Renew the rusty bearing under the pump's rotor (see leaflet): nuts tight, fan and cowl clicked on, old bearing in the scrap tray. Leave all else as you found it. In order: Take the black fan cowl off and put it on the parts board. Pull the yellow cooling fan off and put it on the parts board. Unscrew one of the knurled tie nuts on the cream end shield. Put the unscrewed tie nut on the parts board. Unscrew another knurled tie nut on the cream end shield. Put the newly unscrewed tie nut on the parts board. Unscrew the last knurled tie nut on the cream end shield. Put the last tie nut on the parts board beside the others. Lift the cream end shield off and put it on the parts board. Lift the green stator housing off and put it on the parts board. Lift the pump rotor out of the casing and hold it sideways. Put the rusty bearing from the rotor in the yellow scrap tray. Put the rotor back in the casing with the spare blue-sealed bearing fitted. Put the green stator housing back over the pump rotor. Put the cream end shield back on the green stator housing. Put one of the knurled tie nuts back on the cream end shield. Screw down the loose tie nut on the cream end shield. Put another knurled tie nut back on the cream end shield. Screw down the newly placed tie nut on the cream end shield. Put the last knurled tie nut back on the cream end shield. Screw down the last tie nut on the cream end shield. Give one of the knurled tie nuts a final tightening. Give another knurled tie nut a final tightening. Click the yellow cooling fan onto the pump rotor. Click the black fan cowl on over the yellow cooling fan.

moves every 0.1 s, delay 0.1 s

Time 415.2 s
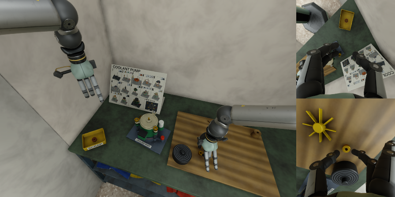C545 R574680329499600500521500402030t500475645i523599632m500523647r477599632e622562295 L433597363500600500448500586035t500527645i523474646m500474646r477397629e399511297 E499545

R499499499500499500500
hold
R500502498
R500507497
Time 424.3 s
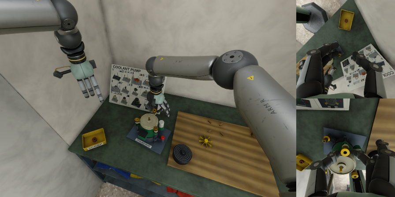C545 R509646375501600500598499480025t500478644i523584642m500520647r477585641e554546322 L434597363500600500448500586035t500527645i523474646m500474646r477397629e400511297 E499545

R501489499i500510492r500509493
R501489499i500506495r500508494
Ri500504497
Ri500503498
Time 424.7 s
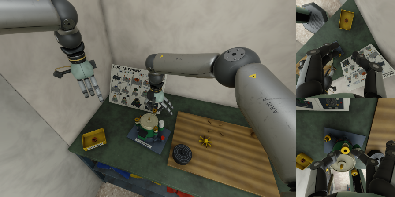C545 R509643375501600500598499480027t500477645i523599632m500521647r477599632e555544322 L434597363500600500448500586035t500527645i523474646m500474646r477397629e400511297 E499545

Rr500501499
Rt500501500m500499500
Rt500505500m500496500
R501500498m500495500
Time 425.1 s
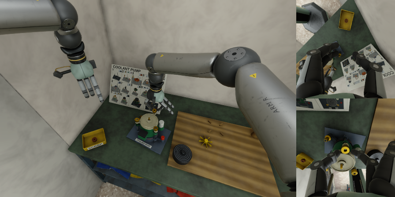C545 R509643375501600500598499480026t500477645i523602629m500521647r477602629e554544322 L434597363500600500448500586035t500527645i523474646m500474646r477397629e399511297 E499545

R501503498500500501500t500503499m500496499
R501508498500501501500t500501500m500499500
R502508498500516500500t500501500m500499500
R501504498500537499500t500505499i500499501m500493498r500498502
